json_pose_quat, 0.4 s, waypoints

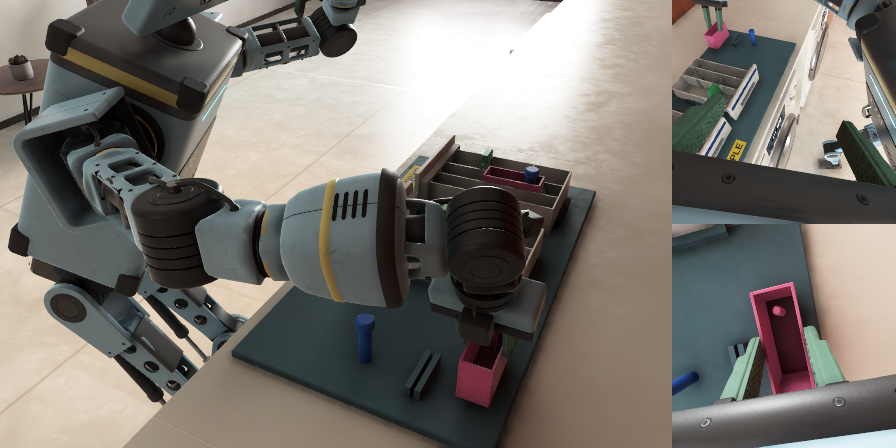R 605 -491 86, 15 34 -93, 91 -40 0, 39. L 375 90 341, -7 -84 -54, -95 21 -21, 110. Base. Camera 487 -1032 593, -9 84 -54, 100 8 -3
{"right": {"position": [0.605, -0.491, 0.086], "rotation": [0.105, -0.823, -0.535, -0.160], "gripper": 0.039}, "left": {"position": [0.375, 0.090, 0.341], "rotation": [0.308, 0.508, -0.716, 0.368], "gripper": 0.110}, "base": [0.000, 0.000, 0.000]}

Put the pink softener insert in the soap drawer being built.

{"right": {"position": [0.607, -0.436, 0.140], "rotation": [0.084, -0.913, -0.360, -0.172], "gripper": 0.035}, "left": {"position": [0.374, 0.091, 0.341]}}
